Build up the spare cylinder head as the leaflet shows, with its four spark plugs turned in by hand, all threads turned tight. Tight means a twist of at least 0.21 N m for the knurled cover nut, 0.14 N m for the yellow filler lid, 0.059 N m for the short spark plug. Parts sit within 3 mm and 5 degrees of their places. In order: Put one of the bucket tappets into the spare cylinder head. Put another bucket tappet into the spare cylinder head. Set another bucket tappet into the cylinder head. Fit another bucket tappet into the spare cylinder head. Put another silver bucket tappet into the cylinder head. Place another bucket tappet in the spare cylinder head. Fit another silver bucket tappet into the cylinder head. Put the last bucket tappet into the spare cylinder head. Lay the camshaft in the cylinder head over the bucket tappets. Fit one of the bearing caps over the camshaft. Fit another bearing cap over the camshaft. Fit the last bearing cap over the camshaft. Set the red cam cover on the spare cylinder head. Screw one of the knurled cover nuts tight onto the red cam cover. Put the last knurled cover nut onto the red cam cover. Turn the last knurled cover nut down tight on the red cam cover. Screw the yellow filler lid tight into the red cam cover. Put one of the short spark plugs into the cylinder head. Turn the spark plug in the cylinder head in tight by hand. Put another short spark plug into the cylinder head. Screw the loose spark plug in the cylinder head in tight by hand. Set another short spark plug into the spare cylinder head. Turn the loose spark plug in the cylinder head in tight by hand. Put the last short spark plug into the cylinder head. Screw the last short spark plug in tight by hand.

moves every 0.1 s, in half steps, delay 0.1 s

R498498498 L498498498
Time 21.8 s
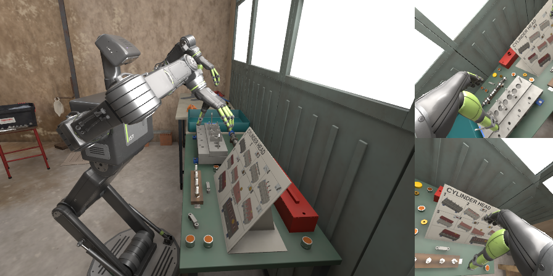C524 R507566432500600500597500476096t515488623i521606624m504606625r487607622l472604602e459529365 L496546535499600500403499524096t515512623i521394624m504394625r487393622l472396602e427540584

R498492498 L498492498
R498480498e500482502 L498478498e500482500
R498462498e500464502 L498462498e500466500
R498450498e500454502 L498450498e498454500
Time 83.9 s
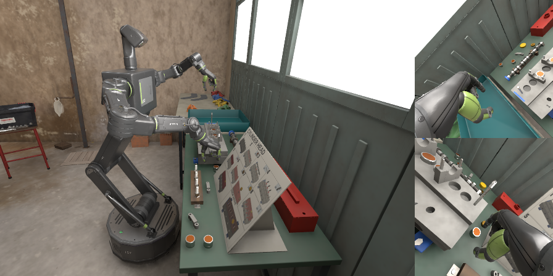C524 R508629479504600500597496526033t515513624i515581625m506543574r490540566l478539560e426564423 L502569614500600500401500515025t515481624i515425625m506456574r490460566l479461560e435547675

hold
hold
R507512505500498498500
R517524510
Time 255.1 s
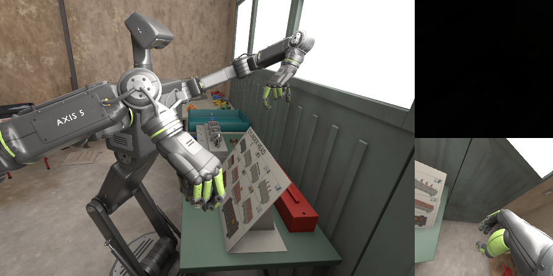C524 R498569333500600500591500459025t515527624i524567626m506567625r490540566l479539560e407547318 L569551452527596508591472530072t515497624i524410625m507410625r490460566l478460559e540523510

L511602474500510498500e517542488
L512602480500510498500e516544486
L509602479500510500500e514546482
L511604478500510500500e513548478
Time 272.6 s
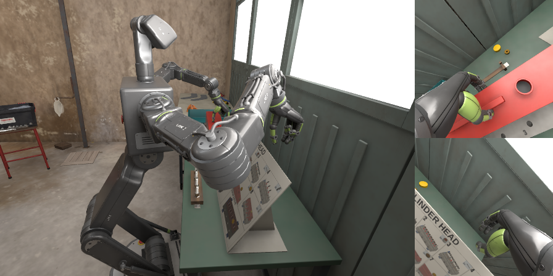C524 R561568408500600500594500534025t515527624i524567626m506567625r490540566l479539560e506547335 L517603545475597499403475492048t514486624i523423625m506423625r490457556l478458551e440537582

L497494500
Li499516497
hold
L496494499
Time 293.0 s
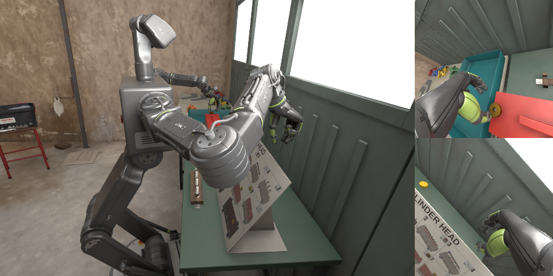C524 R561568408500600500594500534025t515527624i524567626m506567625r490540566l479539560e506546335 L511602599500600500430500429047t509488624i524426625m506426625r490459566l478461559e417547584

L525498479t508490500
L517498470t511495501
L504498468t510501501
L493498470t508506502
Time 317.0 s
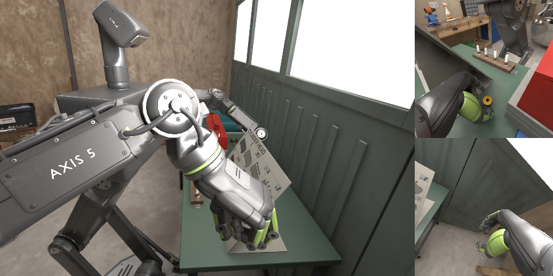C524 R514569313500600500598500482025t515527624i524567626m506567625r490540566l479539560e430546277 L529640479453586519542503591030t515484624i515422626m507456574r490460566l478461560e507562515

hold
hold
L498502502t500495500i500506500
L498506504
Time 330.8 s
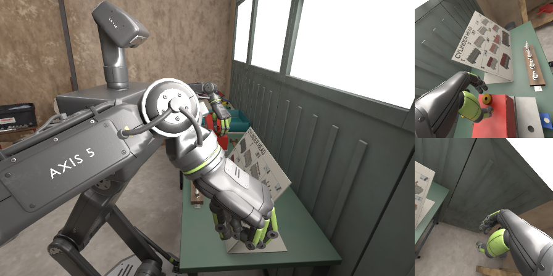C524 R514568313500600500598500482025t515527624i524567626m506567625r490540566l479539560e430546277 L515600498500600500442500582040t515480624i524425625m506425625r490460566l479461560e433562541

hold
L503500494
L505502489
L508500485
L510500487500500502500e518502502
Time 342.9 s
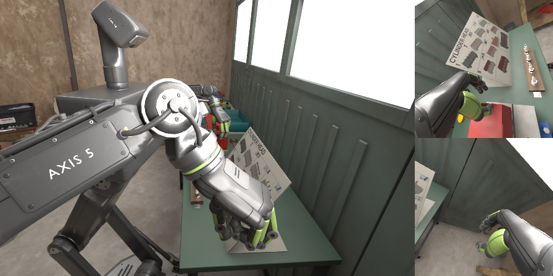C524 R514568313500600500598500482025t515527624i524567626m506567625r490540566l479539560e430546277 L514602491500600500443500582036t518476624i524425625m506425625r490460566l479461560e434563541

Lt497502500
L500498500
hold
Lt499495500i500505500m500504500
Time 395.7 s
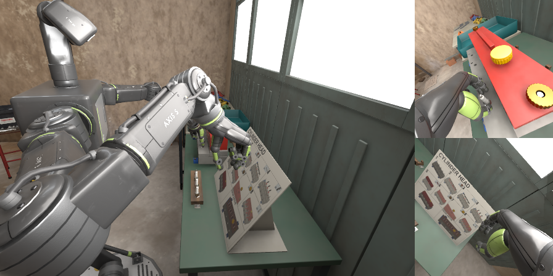C524 R515569367500600500594500535025t515527624i524567626m506567625r490540566l479539560e460546294 L494622511525597503508500400030t515476624i524430625m507431626r490460566l479461560e424559528

L482498524t499497500
L494498528t499494500
L500498530t501492500
L490498530t503490499
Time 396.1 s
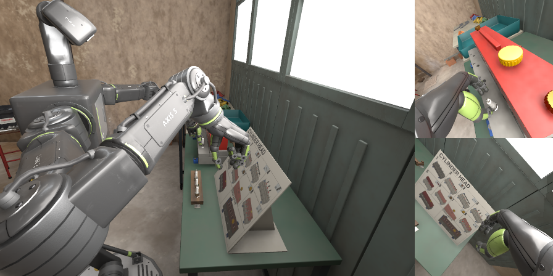C524 R514568367500600500594500535025t515527624i524567626m506567625r490540566l479539560e460546293 L491622515525597502508500400037t512482625i524430625m507431626r490460566l479461560e420558531

L478498519t506491499
L481500466t503497499e508496496
L489498424t501501500
L497496440t499503500
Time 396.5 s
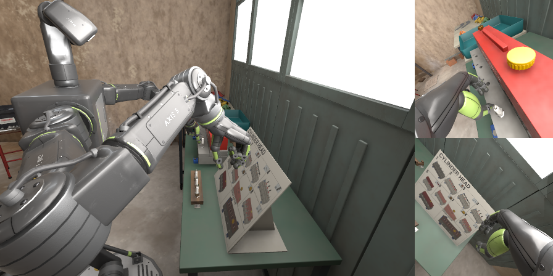C524 R515569368500600500594500535025t515527624i524567626m506567625r490540566l479539560e460546294 L488622518525597502509500400027t515473624i524430625m507431626r490460566l479461560e418558532

hold
hold
hold
hold
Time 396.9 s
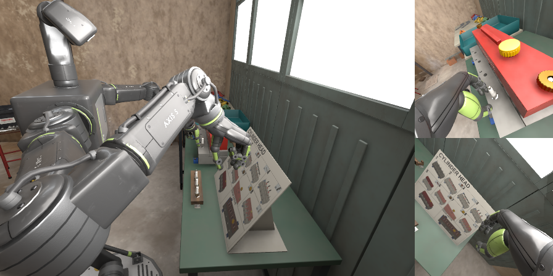C524 R515569367500600500594500535025t515527624i524567626m506567625r490540566l479539560e460546294 L488622508525597503508501400029t515475624i524430625m507431626r490460566l479461560e422559530

L502498501
L524498511
L543498520
L523498520
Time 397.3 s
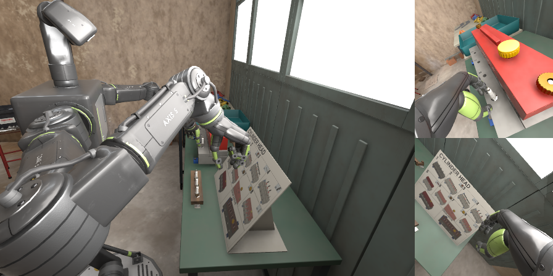C524 R514568367500600500594500535025t515527624i524567626m506567625r490540566l479539560e460546294 L490622510525597503508500400030t515475624i524430625m507431626r490460566l479461560e423559529

L490498517
L476498519
L480498523t499497500
L492498527
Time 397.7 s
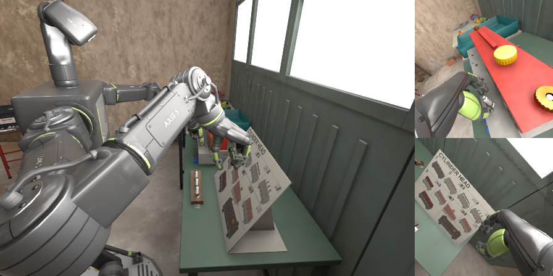C524 R515569367500600500594500535025t515527624i524567626m506567625r490540566l479539560e460546293 L493622512525597502508500400034t516479624i524430625m507431626r490460566l479461560e421559530

L500500530t501492500e495494504
L492500531t503490499e486492509
L479498522t506491499
L480498470t503497500
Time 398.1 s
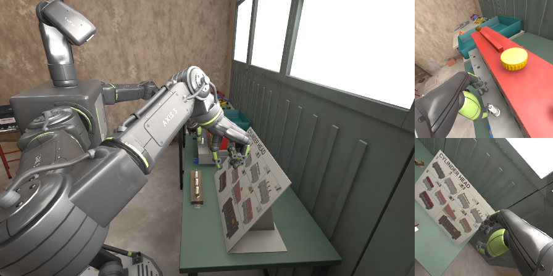C524 R514568367500600500594500535025t515527624i524567626m506567625r490540566l479539560e460546294 L490622518525597502508500400030t513476625i524430625m507431626r490460566l479461560e418558532

L493498427t501502500
L523498447
L544498495t499503500e534496478
L523500520
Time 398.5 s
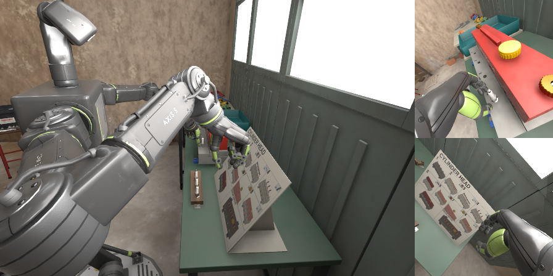C524 R514568367500600500594500535025t515527624i524567626m506567625r490540566l479539560e460546294 L490622510526597503508500400029t515474624i524430625m507431626r490460566l479461560e422559529

L490498520
L476498519
L480498523t499497500
L492498527t499494499
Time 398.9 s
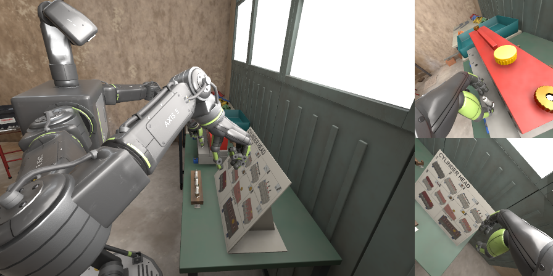C524 R514569367500600500594500535025t515527624i524567626m506567625r490540566l479539560e460546293 L492622513525597502508500400035t516481625i524430625m507431626r490460566l479461560e422558530

L500498530t500491499
L492500531t503489499
L479500522t506490499
L479500472t504496500
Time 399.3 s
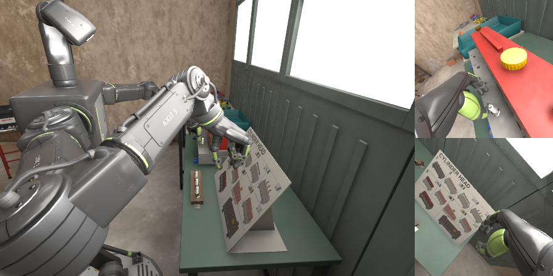C524 R514568367500600500594500535025t515527624i524567626m506567625r490540566l479539560e460546294 L490622518525597502508500400030t512476624i524430625m507431626r490460566l479461560e418558532

L493496427t501502500e537504478
L523496447e547502471
L544498495t499503500e530502480
L523500520e505502496
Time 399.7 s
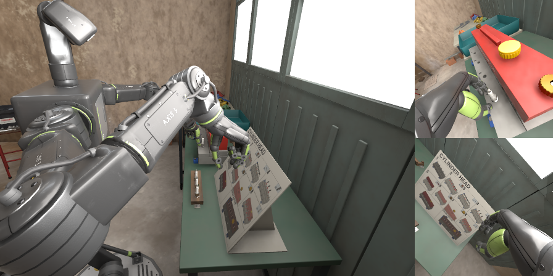C524 R514568367500600500594500535025t515527624i524567626m506567625r490540566l479539560e460546294 L490622510526597503508500400028t516474624i524430625m507431626r490460566l479461560e423558529

L490498520e490498507
L477498520e479496514
L480498523e480498513
L492498527e486500509
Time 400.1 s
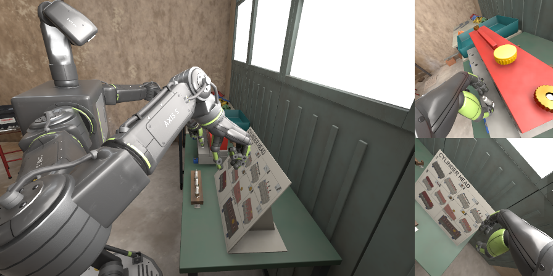C524 R515569367500600500594500535025t515527624i524567626m506567625r490540566l479539560e460546294 L493622512525597502508500400034t516479625i524430625m507431626r490460566l479461560e422558530

L500498530t500492499e490494507
L490498533t502490500
L478498523t505490500
L480500470t504495500
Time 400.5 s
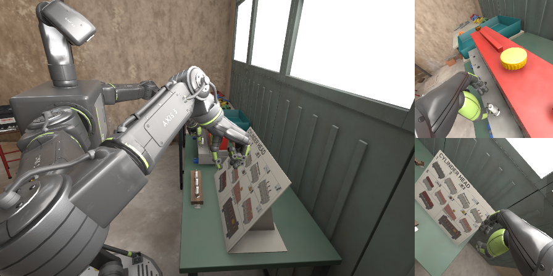C524 R514568367500600500594500535025t515527624i524567626m506567625r490540566l479539560e460546294 L490622518525597502508500400031t512477624i524430625m507431626r490460566l479461560e418557532

L494498428t501501500
L524498448t500503500
L544498495
L522498517t500502500
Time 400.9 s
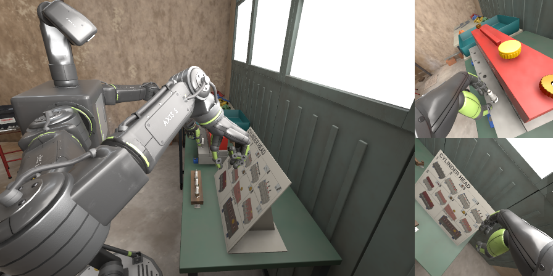C524 R514568367500600500594500535025t515527624i524567626m506567625r490540566l479539560e460546294 L490622510525597503508500400028t515474624i524430625m507431626r490460566l479461560e422559529

L488498519
L477498520e479494514
L480498523e484492511
L491498526t498494499
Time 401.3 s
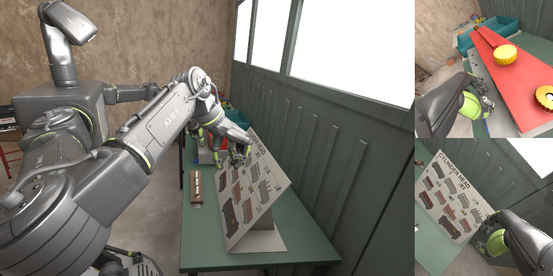C524 R514568367500600500594500535025t515527624i524567626m506567625r490540566l479539560e460546293 L492622513525597502508500400035t516481625i524430625m507431626r490460566l479461560e422559530

L500500530t499491499
L490500533t502489499
L479498524t506489499
L480498473t504495500
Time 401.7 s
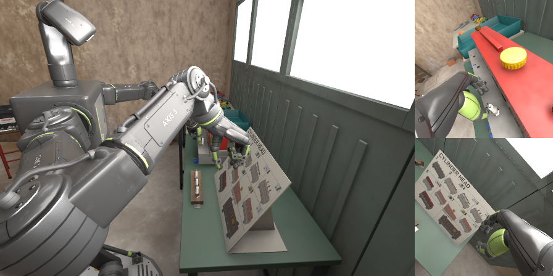C524 R514568367500600500594500535025t515527624i524567626m506567625r490540566l479539560e460546294 L491622517525597502508500400034t510479624i524430625m507431626r490460566l479461560e418558532

L488498426t501501500
L497498435t500504500e533506480
L499498474e513498492
Lt500502500e504496498
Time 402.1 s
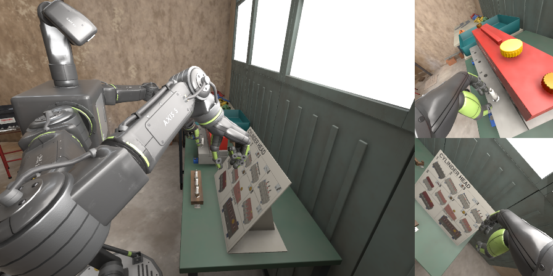C524 R514568367500600500594500535025t515527624i524567626m506567625r490540566l479539560e460546294 L488622509525597502508500400028t515473624i524430625m507431626r490460566l479461560e421559530

hold
L501498506
L523498512
L543498520
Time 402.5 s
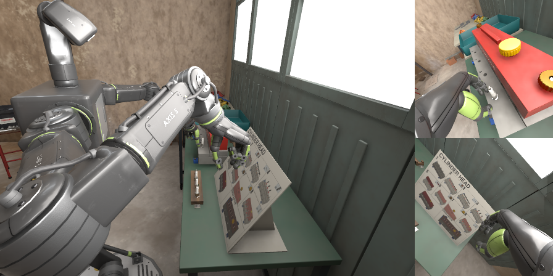C524 R514568367500600500594500535025t515527624i524567626m506567625r490540566l479539560e460546294 L488622509525597502508500400030t515475624i524430625m507431626r490460566l479461560e422559530

L523498520
L491498516
L477498518
L479498524
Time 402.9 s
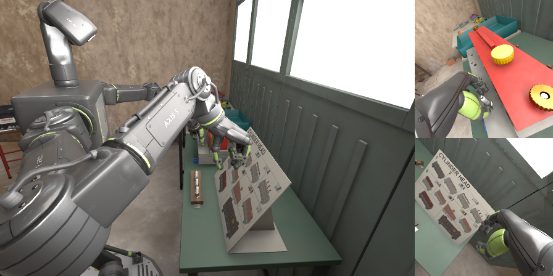C524 R515569367500600500594500535025t515527624i524567626m506567625r490540566l479539560e460546293 L493622512525597502508500400032t516478624i524430625m507431626r490460566l479461560e423559529

L491498528t499495500
L500500530t499492499
L492500531t502490499
L479498522t505489499e482492511
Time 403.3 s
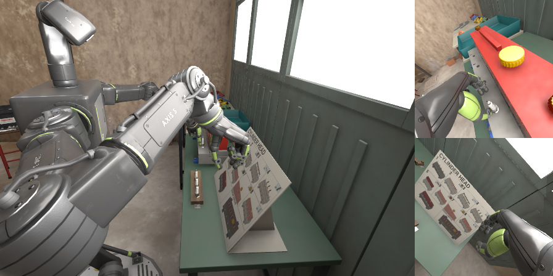C524 R514568367500600500594500535025t515527624i524567626m506567625r490540566l479539560e460546294 L491622516525597502508500400037t511483625i524430625m507431626r490460566l479461560e419559531

L480498470t503496500e504498498
L493498427t501501500e537504478
L523498447t500503501
L544498495t500503500
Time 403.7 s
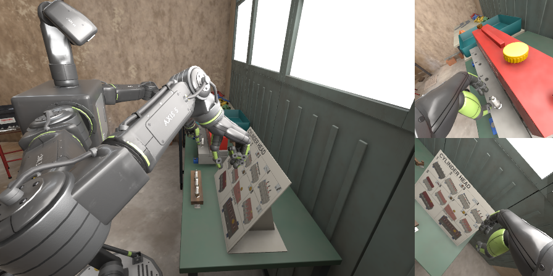C524 R514568368500600500594500535025t515527624i524567626m506567625r490540566l479539560e460546294 L488623512526597502508500400027t515472624i524430625m507431626r490460566l479461560e420558531

L521498518
L490500520
L477498520
L479498524
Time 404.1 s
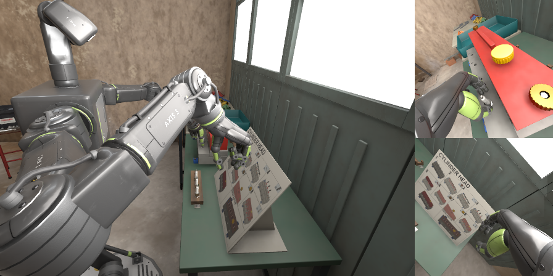C524 R515569367500600500594500535025t515527624i524567626m506567625r490540566l479539560e460546293 L493623512525597502508500400032t516478624i524430625m507431626r490460566l479461560e423559529

L492498527t499494500
L501498528t500492499
L492498531t503490499
L479498522t506491499
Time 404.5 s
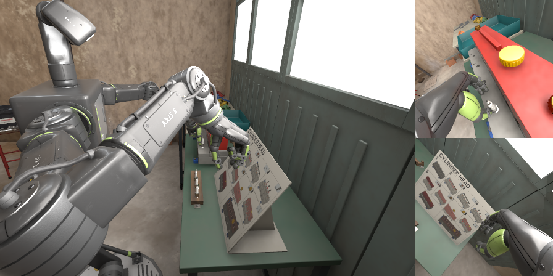C524 R514568367500600500594500535025t515527624i524567626m506567625r490540566l479539560e460546294 L491623516525597502508500400035t510481625i524430625m507431626r490460566l479461560e419558531

L480500470t503497500e504500498
L494498428t501502501e536502479
L523496450e542502474
L544498495e530502480
